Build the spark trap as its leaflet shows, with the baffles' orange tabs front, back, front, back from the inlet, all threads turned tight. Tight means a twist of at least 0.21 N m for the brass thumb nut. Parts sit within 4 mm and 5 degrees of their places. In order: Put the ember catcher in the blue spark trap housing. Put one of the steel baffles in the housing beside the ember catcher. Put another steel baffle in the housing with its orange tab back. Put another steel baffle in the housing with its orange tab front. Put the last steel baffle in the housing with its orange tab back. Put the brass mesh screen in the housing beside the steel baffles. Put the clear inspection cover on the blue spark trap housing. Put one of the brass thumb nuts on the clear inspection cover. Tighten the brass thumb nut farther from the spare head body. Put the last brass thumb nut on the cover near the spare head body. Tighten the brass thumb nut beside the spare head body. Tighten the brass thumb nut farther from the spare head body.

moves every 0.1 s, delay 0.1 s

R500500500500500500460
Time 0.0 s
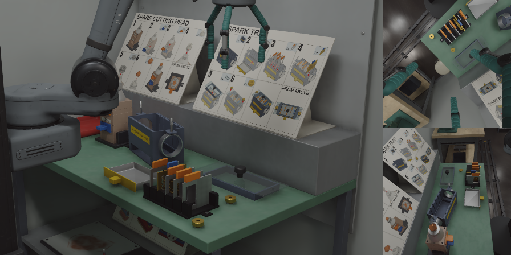C517 R525561591500600500432500574128e468499582

R495505503500498500460
R487512507500496500460
R477522512500491500460
R467530517500485500460
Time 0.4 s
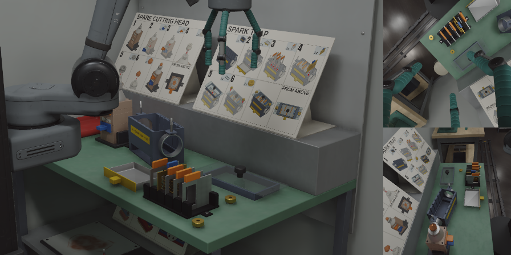C517 R520566593500600500427500569105e462497582

R461536521500480500460
R460538522500477500460
R459539521500473501500
R459538521500472501500
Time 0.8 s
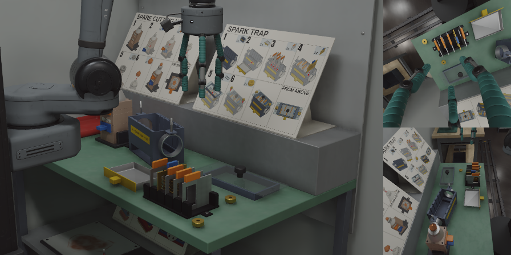C517 R503582603501600500408501540068e449495582

R460538521500471501500
R460538521500470501500
R460538520501470501500
R461538520501471501500e505500501
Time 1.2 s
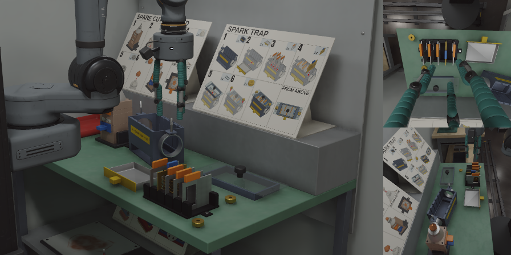C517 R486600612501600499400501496056e444495583

R463536519501473501500e513500504
R465534518501475501500e516501511
R466533518501477501500e516504518
R464536519501478501500e513508528
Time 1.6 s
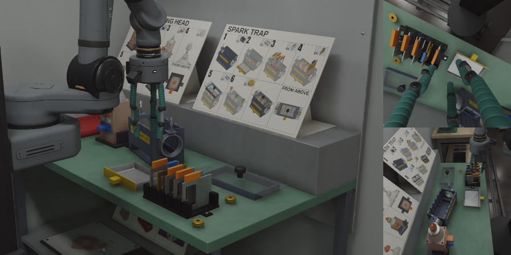C517 R470615621501600499409500459056e450496589

R463538520501480501500e506513537
R464538519501484501500e499520541
R467538518501488501500
R476532513501494501500
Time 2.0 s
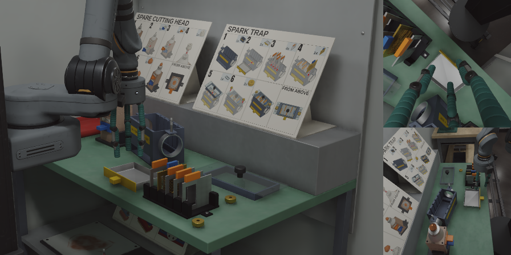C517 R455632629501600499422500437056e450503607

R486524509
R494513505
R498504501501500501500e498507490
hold
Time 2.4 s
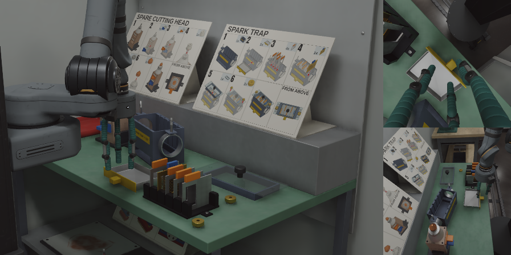C517 R451638632501600499423500436056e448508613

hold
hold
hold
hold
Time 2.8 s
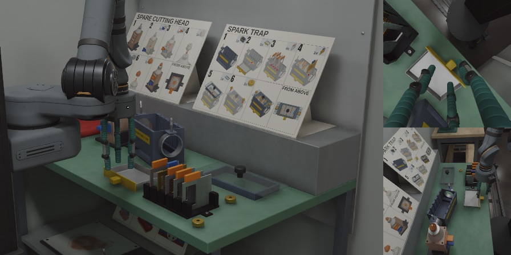C517 R451638631500600500423500436056e448509611

R498503502
R497507505
R498515505500501500500e498513508
R499522503
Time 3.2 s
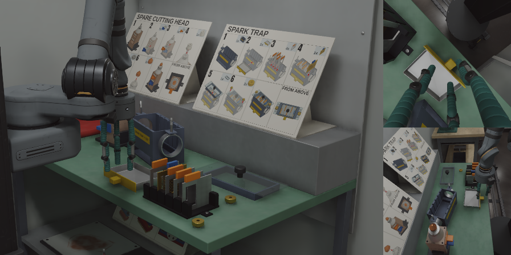C517 R450642633500600500423500436056e448512614

R499524499
R500522500
R500513501e501512505
R500504500e500505498
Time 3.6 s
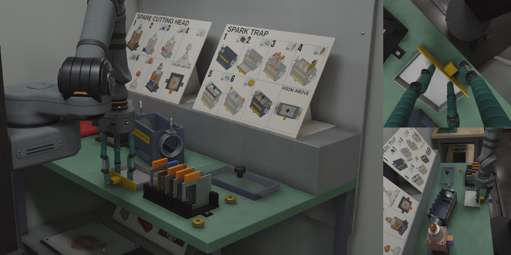C517 R450650633500600500423500437056e448519620

hold
hold
R500492500500500501500
R500484500e500488485
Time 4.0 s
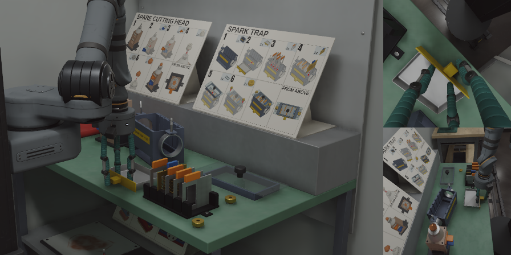C517 R450649633500600500423500437056e448518618

R500478500500500500500e497486478
R500477499e497484480
R499481499
R499489500
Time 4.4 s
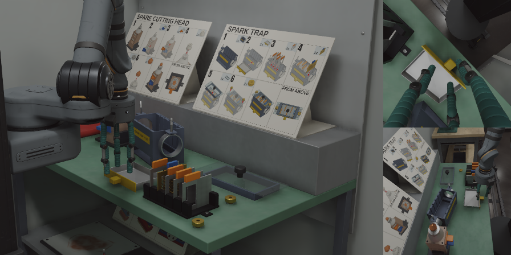C517 R450640633500600501423500437056e447512610

R500496499
R500499499
hold
hold
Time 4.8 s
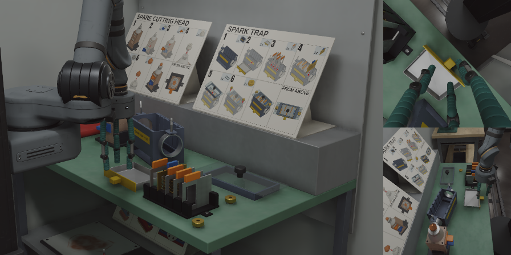C517 R450639632500600500423500437056e447511609

R500512500
R500523500
R500527500
R500523501
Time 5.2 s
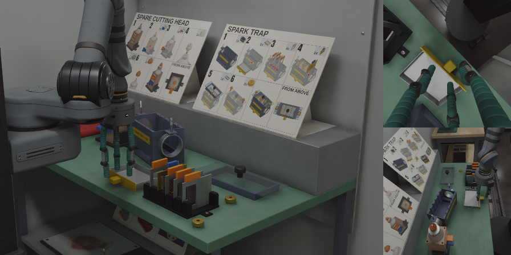C517 R450647632500600500423499437056e448516615

R500514500
hold
hold
hold
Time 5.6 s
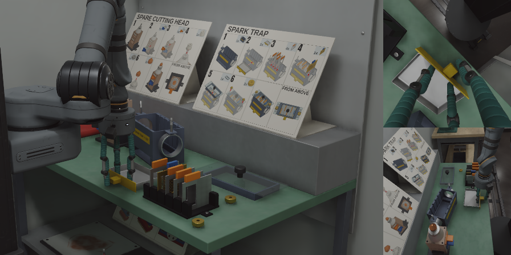C517 R450650632500600500423500437056e448519618

R500500500500500500460
R500500500500500500460
R500500500500500500460
R500500500500500500460
R500500500500500500490
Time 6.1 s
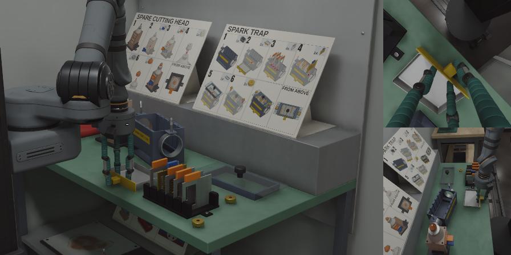C517 R450650632500600500423500437046e448519617

R500500500500500500490
R500500500500500500490
hold
hold
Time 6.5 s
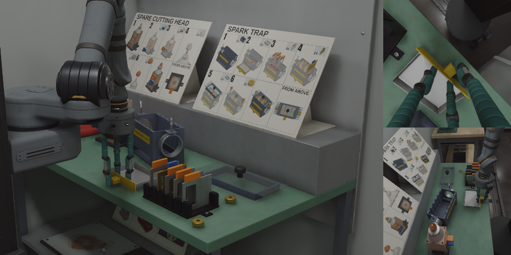C517 R450650632500600500423500437045e448519617

R499497503
R497494507
R495495516
R492496523500502499500
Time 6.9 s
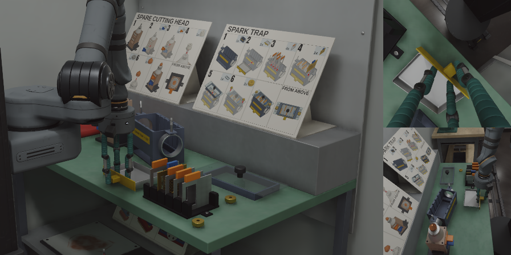C517 R449649634499600500422499437045e447518619

R489498529500504499500
R488499532501505499500
R488499532502506500500
R488499532502507500500e492508512
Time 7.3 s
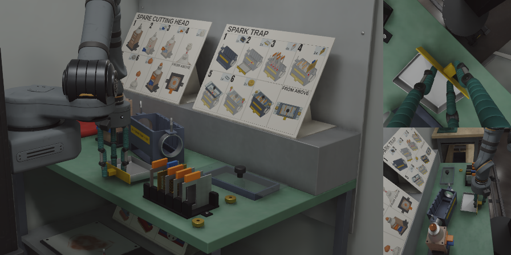C517 R444649647500600499419499442045e444520626

R488499533501507500500
R488499533501507500500
R488500534501506500500
R488499533501504499500
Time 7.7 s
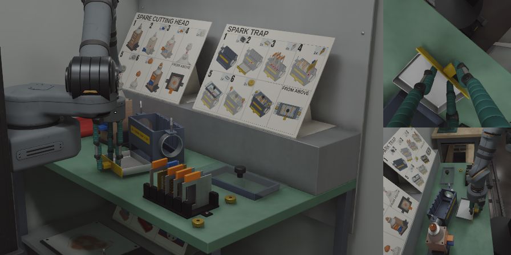C517 R439649661499600499413499451045e441524633

R489499528502502499500
R491498522
R496499512
R499499504
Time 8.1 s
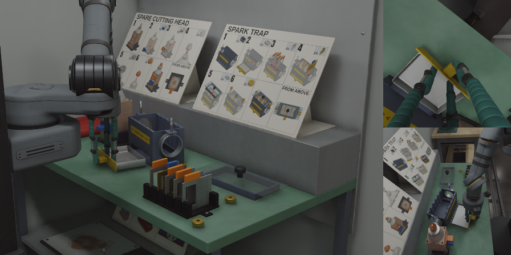C517 R435648672499600500412500453045e439526639

hold
hold
hold
R501499500500501499500
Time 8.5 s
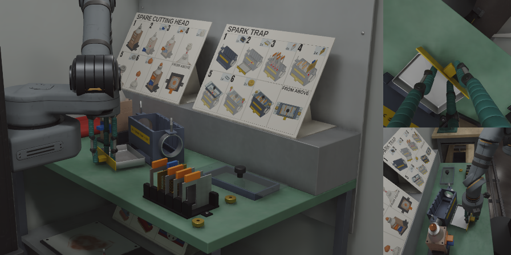C517 R435649673499600501412500453045e439526639

R503500500500501498500
R506499502500501498500
R508499504
R509499505
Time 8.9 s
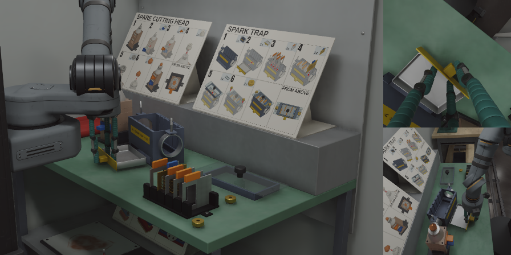C517 R437649673501600500411501455045e439527639

R510499506
R512499507
R514499507
R516499508
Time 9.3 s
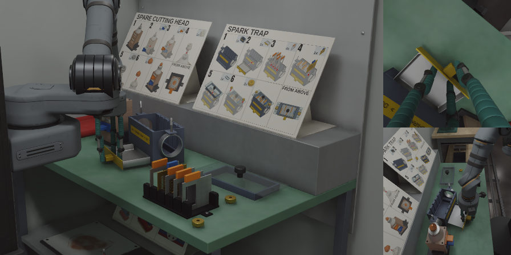C517 R441649676501600500411501454045e443528641

R517499509
R517499509
R516498509
R514499508
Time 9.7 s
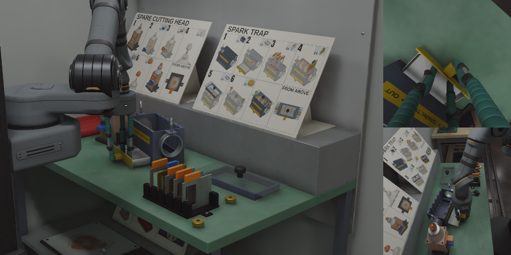C517 R449649679501600500411501454045e447529643

R512500506
R507500503
hold
R500499500500500499500
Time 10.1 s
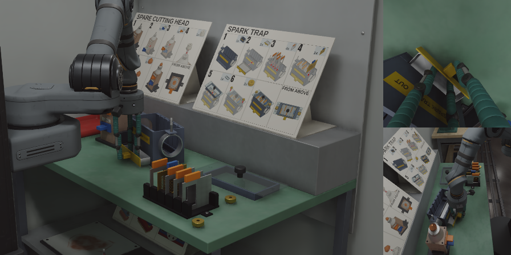C517 R453649682501600500411501454045e449530644

hold
R500500500500500500510
R500500500500500500509
hold
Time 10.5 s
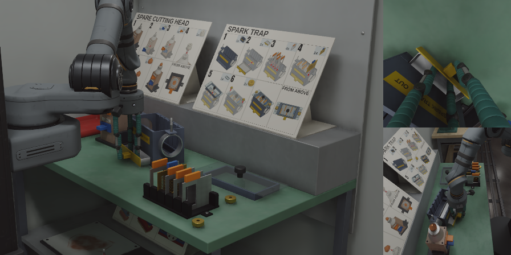C517 R453649682501600500411501454050e449530644

hold
R500499499
R500491499
R500482499
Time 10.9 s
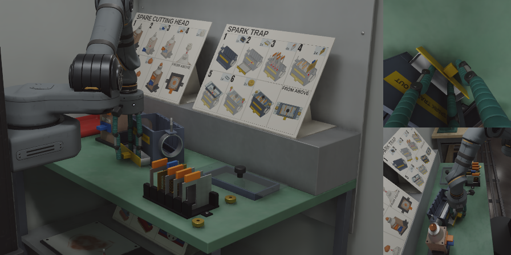C517 R453648681501600500411501454054e449529643

R499481499
R497486496
R493492491
R490496485e494494488
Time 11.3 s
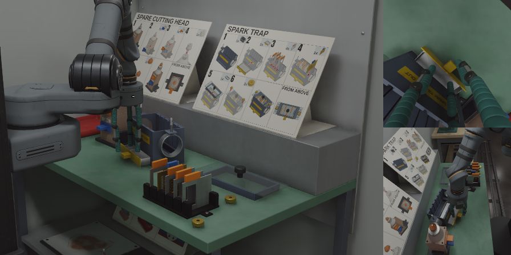C517 R452641680501600500411501454054e448524639

R486498478e493495486
R483500475e490493484
R485502479e491496488
R490505486
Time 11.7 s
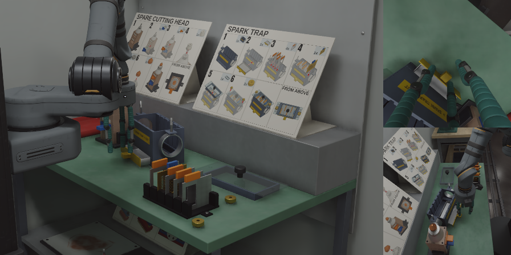C517 R446641671502600501411502454054e444521633

R495510492
R498516496
R500516500
R503514502
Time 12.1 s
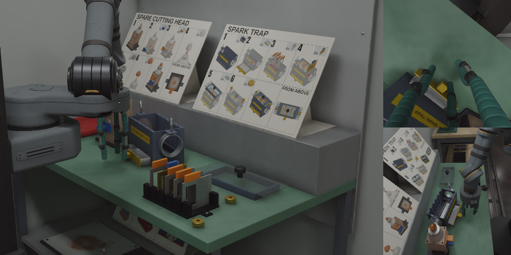C517 R444646668501600500411501454054e443524635

R507508504
R512503506
R515500508
R516500508
